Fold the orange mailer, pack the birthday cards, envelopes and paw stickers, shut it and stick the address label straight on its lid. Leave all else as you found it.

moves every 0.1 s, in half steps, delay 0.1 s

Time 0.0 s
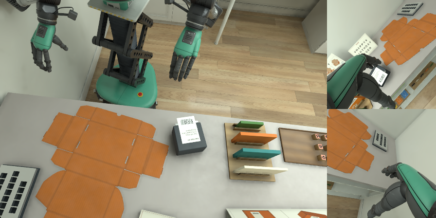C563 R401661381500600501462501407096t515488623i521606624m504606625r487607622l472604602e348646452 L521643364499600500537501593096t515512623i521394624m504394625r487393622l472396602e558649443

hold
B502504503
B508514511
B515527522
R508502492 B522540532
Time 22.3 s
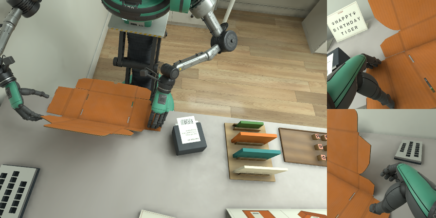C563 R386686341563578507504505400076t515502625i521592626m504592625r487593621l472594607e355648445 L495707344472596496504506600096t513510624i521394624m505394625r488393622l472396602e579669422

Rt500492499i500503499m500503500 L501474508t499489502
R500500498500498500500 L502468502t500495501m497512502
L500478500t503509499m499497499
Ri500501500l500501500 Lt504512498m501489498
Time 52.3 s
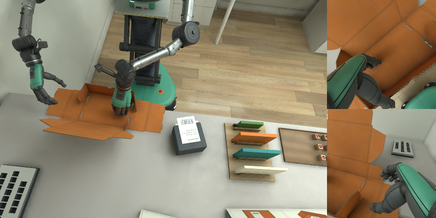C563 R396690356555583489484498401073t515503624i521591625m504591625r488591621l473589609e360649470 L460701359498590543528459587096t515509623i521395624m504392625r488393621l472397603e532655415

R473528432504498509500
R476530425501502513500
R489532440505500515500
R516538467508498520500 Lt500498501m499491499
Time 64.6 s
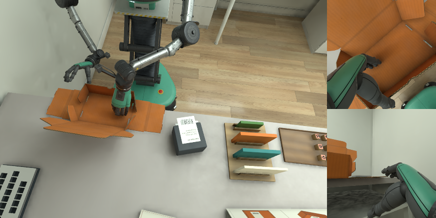C563 R404721391498531405443421475096t515488623i521605625m504606625r487607621l472604602e378676497 L460701358499590544528458586096t516509623i521395624m504393625r488393621l472397603e531655415

R494546454
R493514443 Lm499499501
R489500440 Lm499499501
R491500449e506502464
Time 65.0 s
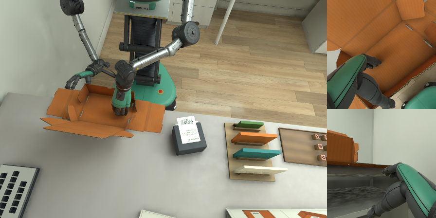C563 R403729381498531405443421475096t515488623i521605625m504606625r487607621l472604602e386682489 L460701358499590544529458586096t516509623i521395624m504393625r488393621l472397603e531655415

R495500470
hold
Lm499499501
hold
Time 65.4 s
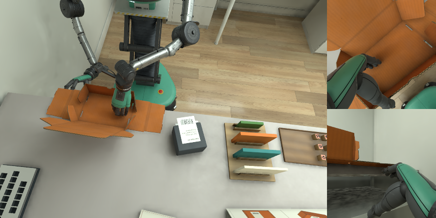C563 R402729376498531405443421475096t515488623i521605625m504606625r487607621l472604602e387682485 L460701358499590544529458586096t516509623i521395624m504393625r488393621l472397603e531655415

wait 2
R500500500
R501500502
hold
Lm499500502
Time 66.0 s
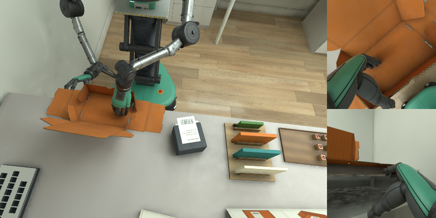C563 R402729377498532405443421475096t515488623i521605625m504606625r487607621l472604602e386682485 L460701358499590544528458586096t516509623i521395624m504393625r488393621l472397603e531655415

hold
hold
Lm498500501
hold
hold
hold
Lm499500501
hold
hold
Lt499499500
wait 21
Lt500499501
hold
hold
hold
hold
hold
hold
hold
hold
hold
hold
hold
hold
hold
R498490500t500508501i500495501m500496500r500495500l500497502
R498478501t500514501i500490501m500490500r500490500l500493504
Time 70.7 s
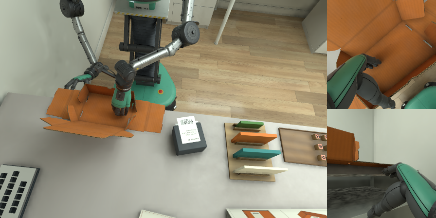C563 R402729377498531405443421475096t515488623i521605625m504606625r487607621l472604602e386682485 L460701358499590544529458586096t515510623i521395624m504393625r488393621l472397603e531655415

R495472503t500515501i500489500m500488500r500488500l500492504
R498470501t500512500i500493499m500488500r500488500l500491504
R496468499499496506500t500512500i500492499m500488500r500488500l500491503
R496466499500492510500t500513500i500489500m500488500r500488500l500492502
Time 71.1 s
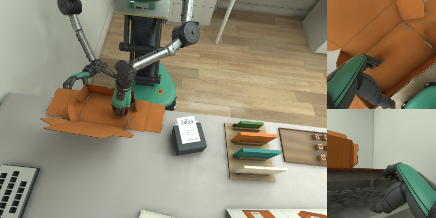C563 R402725377498532405443421475076t515502624i521592626m504595625r487595621l472597606e383680488 L460701358499590544529458586096t515510623i521395624m504393625r488393621l472397603e531655415

R493464496499490512500t500506500i501489500m500488500r500488500l500491501
R495462497499488514500t500504500i501495500m500495500r500495500l500493501
R497462493497482520500t500502500i501495500m500495500r500495500l500494500 Lm499501502
R498462491496478526500t500503500m500496500r500497500l500495500
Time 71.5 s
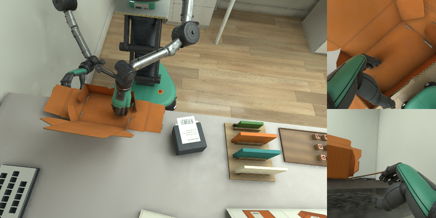C563 R401717378502531405452417472050t515514624i521579625m504580626r487580622l472584609e377676489 L460701358499590544529458586096t515510623i521395624m504393625r488393621l472397603e531655415

R498462491495474530500t500502500m500498500
R500462490497472530500t501512498i500494499m500496499 Lm500501501
R502464484497472532500t500501500i500502500m500499500
R503466480496470534500
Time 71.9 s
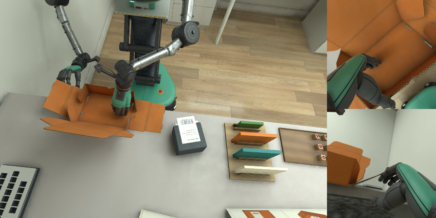C563 R401709377512530405474409468041t515519624i521573625m504576625r488577622l472579609e369668488 L460701358499590544528458586096t516510623i521395624m504393626r488393621l472397603e531655415

R505466477496470536500i500507501
R506468475497468538500i500506500 Lt499497500m499502501
R509470471497468538500
R510472467495466538500i501503500 Lt498498500
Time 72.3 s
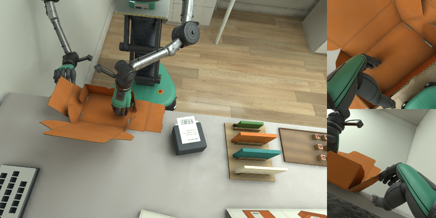C563 R402702373524531408504405469043t515518624i521576625m504576625r488577622l472579609e363660484 L460701358499590544528458586096t516510623i521395624m504393625r488393621l472397603e531655415

R510474465495466538500
R511476463497466538500
R513478462497468538500 Lm500501502
R516480458496470536500
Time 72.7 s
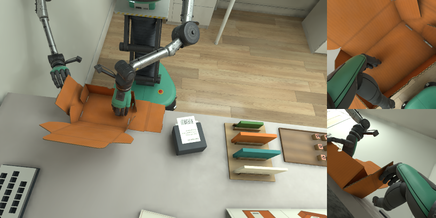C563 R404697367535536413533409476044t515518624i521578625m504576625r488577622l472579609e360654478 L460701358499590544528458586096t515510623i521395624m504394625r488393621l472397603e531655415

R518482457496472534500i500500501
R523484456499474533500
R534488461501484529500
R543494465502494525500
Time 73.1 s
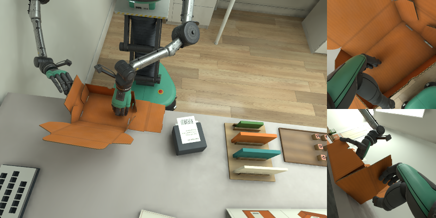C563 R408693358543544421561421489043t515518624i521577626m504576625r488577622l472579609e361650468 L460701358499590544528458586096t515510623i521395624m504394625r488393621l472397603e531655415

R543500473503498523500i500502500 Lt500498501
R538506478505500524500i501504500 Lm501500502
R537508480505500522500i501506500
R533508481503500521500i502508501 Lm502499502
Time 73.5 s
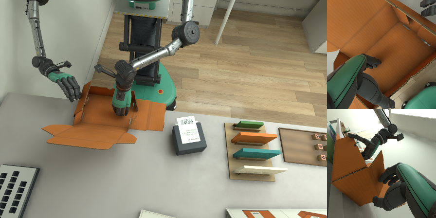C563 R414692353537552423574433490041t515518624i520572625m504576625r488577622l472579609e361648464 L460701358499590544528458587096t515510623i521395624m502395626r488393621l472397603e531655415

R525508487503500513500 Lm503498501
R512508494503500507500i502505501 Lt501498500
Lm503497500
hold
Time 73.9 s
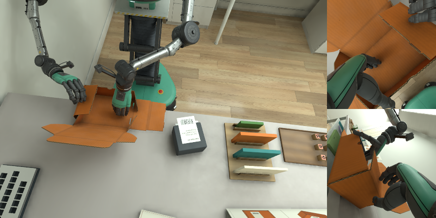C563 R418692350531556423580441489044t515518624i520577625m504576625r488577622l472579609e361646462 L460701358499590544528458587096t515510623i521395624m503395626r488393621l472397603e531655415

Ri503502500 Lt500498501m503497500
L501520506t500499500
Ri503501500 Lm504496501
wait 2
Ri502500501 Lm503495500
Lt499499501
hold
Ri503500500 Lt499499500m504494500
Lt499498500
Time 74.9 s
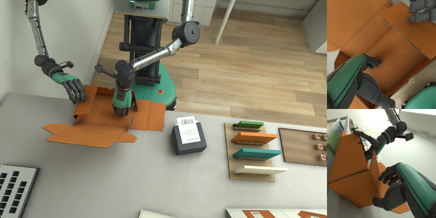C563 R418692350531556423580441489044t515518624i521577626m504576625r488577622l472579609e361646462 L460701358499590544527458587096t516509623i521395624m504395625r488393621l472397603e531655415

hold
hold
hold
Lm504493500
Ri502499500
hold
hold
hold
Lm504492500
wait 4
Ri502499500 Lm504491499
hold
hold
L503496507508498500500
L507472506508494502500
Ri501498501 L505442505506494501500t500502501m502494499
L503422507503498503500t500503500m497504500
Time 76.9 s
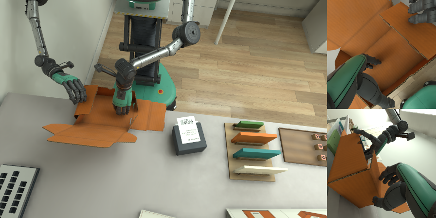C563 R419692350531556423580441489044t515518624i521578625m504576625r488577622l472579609e361646462 L461700359499589545526457586096t515508623i521395624m507388625r488393621l472397603e532655415

Ri501495500 L504422507501500504500t500504500m497507501
L510432502496502509500m497507501e525484491
Ri501495499 L515452495492502519500
L523468491487502528500
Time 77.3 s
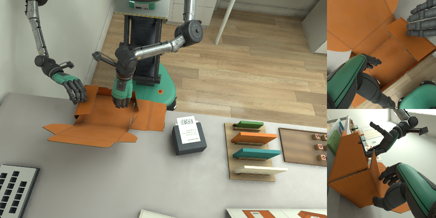C563 R419692350532556424580441489044t515518624i521578626m504576625r488577622l472579609e361646461 L462684361495589545526458587096t515512623i521395624m505392625r488393621l472397603e535651413

Ri500495499 L530486486483504537500
Ri500494499 L532496485478504542500
L533500483477504544500
L533500483477504544500
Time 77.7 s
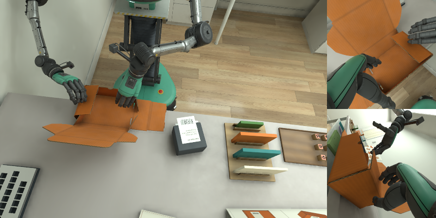C563 R419692350532556424580441489044t515518624i521577625m504576625r488577622l472579609e361646461 L466679358474590535536476590096t515513623i521395624m504394625r488393621l472397603e548658418

L533500481477504544500
Ri501494500 L533502481477504544500
L531502481477504544500
L531504482479504544500
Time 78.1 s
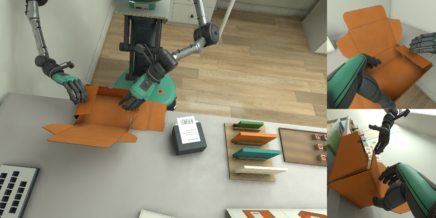C563 R419692350532556424580441489044t515518624i521577625m504576625r488577622l472579609e361646461 L472678353448582521542503591096t515513623i521395624m504394625r488393621l472397603e559666428

L531504482479504545500
Ri501493499 L531504481477504544500
L531502481477504544500
L527502482480504541500
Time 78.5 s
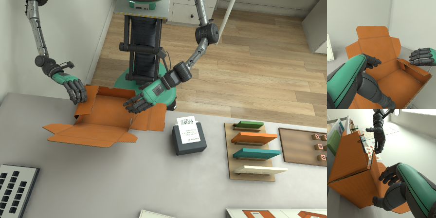C563 R419692350532556424580441489044t515518624i521577626m504576625r488577622l472579609e361646461 L478678349425565511539530587096t515513623i521395624m504394625r488393621l472397603e561674438

L517502488485502527500
hold
hold
L498502500
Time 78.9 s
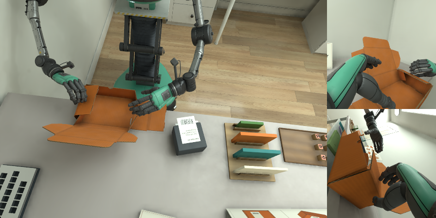C563 R419692350532556424580441489043t515518624i521577625m504576625r488577622l472579609e361646461 L482678347414550506532546583096t515513623i521395624m504394625r488393621l472397603e557678441

Ri501493499
Lt500503499i500495498m500498499
Lt499510495i500487493m500492495r500496498l499497498
Lt499517490i500480487m500483489r500491495l499494496
Lt502519486i500481485m500482487r500482488l498485489
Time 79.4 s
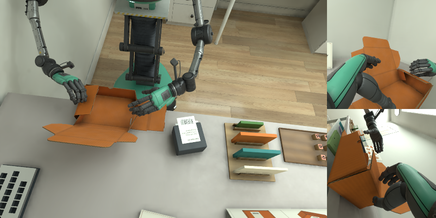C563 R419692350532556424580441489043t515518624i521576625m504576625r488577622l472579609e361646461 L482678347414550506533546583096t514519620i521388622m504389622r488391620l472396602e557678441

Lt499514488i500487489m500489491r500482486l498482485
Li500493493m500491493
Lm500495496r500493494
Lt501501499l499496495
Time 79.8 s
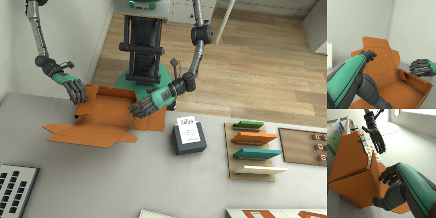C563 R419692350532556424580441489043t515518624i521576625m504576625r488577622l472579609e361646461 L482678347414550506533546583096t513536607i521371608m504372610r487372606l470379589e557678441

Ri501492499 L500506498t502498502i500504503m500504503r500502502l501503504
L496538491500502498500t501492507i500510508m500510508r500509508l502509508
L489568485502504499500t500488510i500512510m500512510r500512510l502511510
L484570490515504499500t500489508i500512509m500512509r500512509l501510508
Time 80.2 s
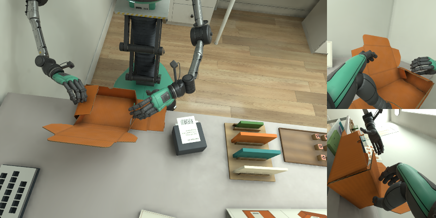C563 R419692350532556424580441489043t515518624i521576625m504576625r488577622l472579609e361646461 L481683346414551507534545582096t515532611i521377613m504377614r488375610l472385594e556678441

L484548498525500500500t500492505i500512508m500511507r500512508l500504503
L483528512523500499500t500495503i500506504m500506504r500506504l500503502
L482520527515502499500t500496502i500505502m500504502r500505503
L485514531506504499500t500495503i500502501r500502501
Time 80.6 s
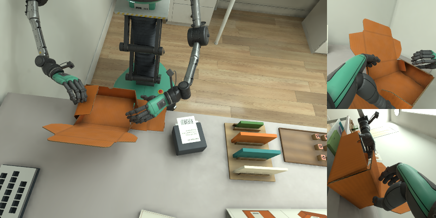C563 R419692350532556424580441489043t515518624i521576625m504576625r488577622l472579609e361646461 L478691346414549515535535587096t515522618i521388621m504388622r488387619l472391599e552678439

L493512531504506499500t500497501i500504502m500503501
L498514528504510499500t500490502i500509503m500505501
Ri500495499 L498514528507512497500t501476504i499515504m500508501
Ri500496499 L496516526511512498500t500501501i500497499m500498500
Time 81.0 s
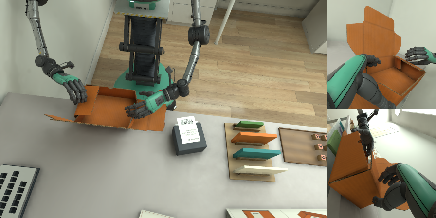C563 R419692350531557424580441489042t515518624i522574625m504576625r488577622l472579609e361646461 L477693353415549520539532586096t515512621i521396624m504393624r490388619l472392599e553680442

L497516524515510499500t500508499r497502501
Ri500497500 L492516517515496499500r496502501
Ri500498500 L485514511513482499500l500501501
L482508506506474499500r495501500e515512532
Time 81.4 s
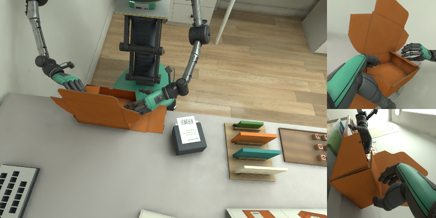C563 R419692350531557424580441489042t515518624i521573625m504576625r488577622l472579609e361646461 L476695357416548526542526587096t515515622i521391623m504390624r490389620l471391599e555680444

Ri500499500 L483508504504474499500
L489506502504484501500r494502501
Ri500499500 L496506501
Ri501500500 Lr494502501
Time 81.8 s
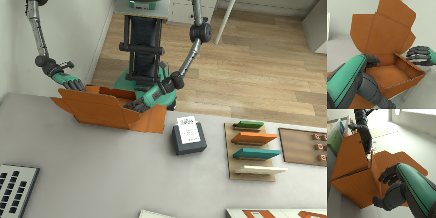C563 R419692350531557424580441489042t515518624i521574625m504576625r488577622l472579609e361646461 L473695358413547513527525593096t515516621i521391622m504390624r489389619l471390599e557683450

Ll501503502
Lt500497502i500503502m500504502r496504502l501507504
Ri501500500 L499506498502496499500t500492503i500505502m500506501r498509502l501508505
L497506493502494499500t500494502i500505502m500506501r499507502l501506504
Ri500501500 L496506493502492499500t500495502i500504502m500505501r498504501
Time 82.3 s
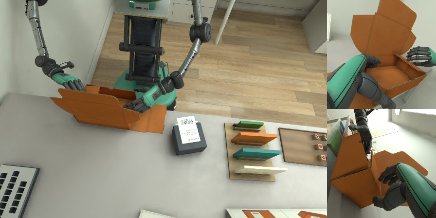C563 R419692350531557424580441489042t515518624i521575625m504576625r488577622l472579609e361646461 L472695357413548511526526593096t515512623i521394624m504394625r489394621l471394601e557683450

L496506493502492500500i500502501m500505501r498505501l501504502
L496504493502494500500i500503501m500504500l501504502
Ri500501500 L496504491502494499500t500497500i500503500
Lt500492502i500503501l500503502
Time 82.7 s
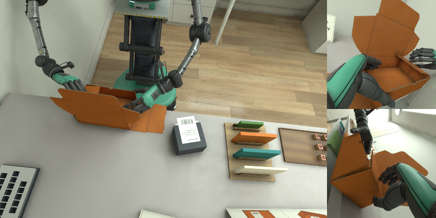C563 R419693350531557424580441489043t515518624i521576625m504576625r488577622l472579609e361646461 L472695356413548507522527594095t515508624i521398625m504399626r491399622l472397603e556683450

Lt500484502i500506501m500503500r497504500l500506503
L500506498502500500500t501482502i500507502m500504500
Ri501500500 Lt501489501i500505501m500503500r497504500l501506503
Lt500497500i500501500r497503500l501506503
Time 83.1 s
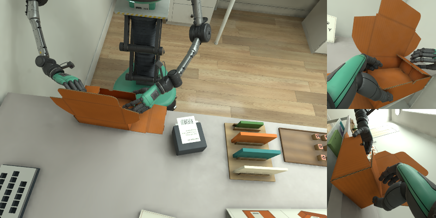C563 R419693351531557424580441489043t515518624i520576625m504576625r488577622l472579609e361646462 L471695355413549505521527594078t515496626i521404627m504403625r491402621l471399604e556683450

R502504499501500502500 L500504498t500502499i500498499r497503500
R508510492504500511500 L500502500t500503499i500497499m500499500
R516514483503500521500 L500500502t500503499r497503500l501505502
R520516478504500528500 L501498504i500499499l501505502
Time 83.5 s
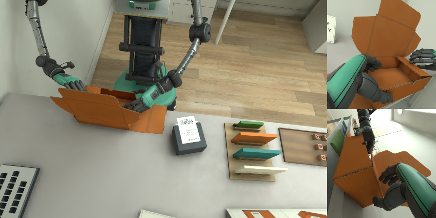C563 R419694350530558424582443488043t515518624i521577625m504576625r488577622l472579609e361646461 L471695355413549505521527594079t515498625i521404627m504404625r490405621l471401605e556683450

R517518479505500530500 L501496502t500501500i500499499
R512520484505500530500i501499501 Lt500501500m500501500
R507522489504500528500 Lt500505500i500498500m500498500r499493501l500495498
R504526493504500526500 Lt500505499i500498500r499495500l500495498
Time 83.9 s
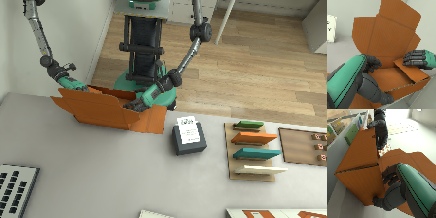C563 R422697346518565426591461487044t515518624i521577625m504576625r488577622l472579609e363642455 L471694356413549506521526594082t515500625i521403626m504403625r488407621l472405607e557683451

R504524493503500523500i500497500 Lt500505500i500498500m500497500r499493500l501495498
R501516494503500515500 Lr499495500
hold
hold
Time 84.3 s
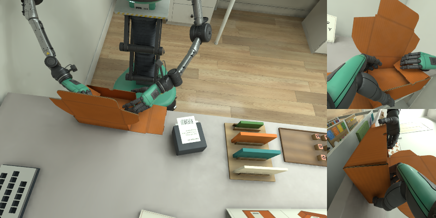C563 R423701345507568427596475487044t515518624i521577626m504576625r488577622l472579609e364638451 L471694356413549506521526594092t514507625i521400625m504400625r488398622l473400605e557683451

R500500500 Ll499500500
Ri500497499
Lr499500499
L500500500
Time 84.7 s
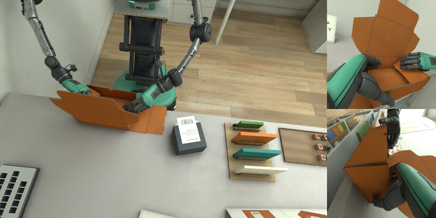C563 R423701345507569428596476487043t515518624i521576625m504576625r488577622l472579609e364637451 L471694356413549505520526594092t515507625i521400625m504400625r488399622l472401605e557683451

Ll500498499
hold
R498502500 Lr499500500l500498499
R497504497 L500500502
hold
L500500502
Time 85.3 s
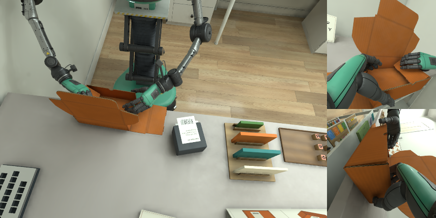C563 R422702345507569428596475487043t515517624i521576625m504576625r488577622l472579609e364637450 L471694356413549506521526594092t515507625i521400625m504400625r488398621l472399604e557683451

Lr499501501
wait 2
Lr499502500l501501500
hold
L499496504r500501500
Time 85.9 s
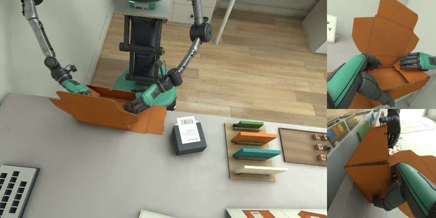C563 R422702345508569428596475487043t515517624i521576625m504576625r488577622l472579609e364638450 L471694356413549506521526594091t515506625i521400625m504400625r487399622l472399604e557683451

Ll500499500
L499498504l500501501
Ri501499501 Ll500501501
Lr501500500
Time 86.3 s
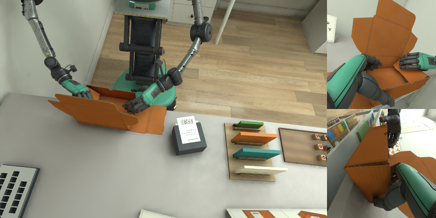C563 R422702345507569428596475487043t515517624i521576625m504576625r488577622l472579609e364638450 L471694357413549506521526594091t515506625i521400625m504400625r487400622l472399604e558683451

hold
R498504500499498504500t500505500i500499500m500495500r500495500l500495500
R498506501500498510500
R497508503501496515500t500505500m500495500r500495500l500495500
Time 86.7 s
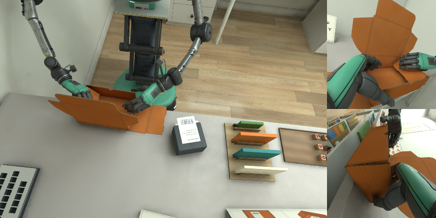C563 R422702345507568427597477487041t515519625i521577626m504573626r488574622l472576609e364637450 L471694357413549506521526594091t515506625i521400625m504400625r488400622l472400605e558683451

R497510505500496516500t500499500m500495500r500495500l500495500
R497510505500496516500m500495500r500495500l500495500
R497510505498496516500t501508499i500494499m500498499
R497508505498496516500t502524494i499487497m500496498 L503492503
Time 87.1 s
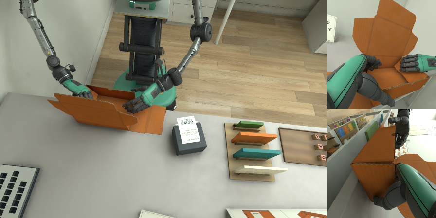C563 R421703346501569427599488490037t515520625i521576626m504568626r488568622l472570609e364633449 L471693357413549506521526594091t515506625i521400625m504400625r488400622l472400605e558683451

R497510505500496516500t504536487i499480495m500492496 L508480508
R497506503501496515500t505534486i499481495m500490496 L512472511
R498500501501496513500t503520493i500484496m500489497r500498500l500498500 L515470514
R498498501502496511500r500497500l500497500 L523474507
